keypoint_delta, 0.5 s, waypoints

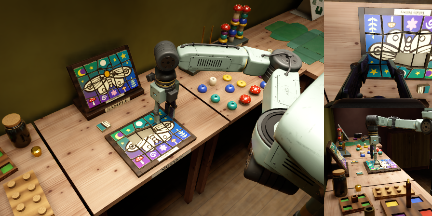R 28 675 676, 0 100 0, -76 0 -65, 47. Base. Camera 1418, 2 69 73, 100 -3 0

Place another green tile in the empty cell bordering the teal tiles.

R487508666493500509508500493 B500500500
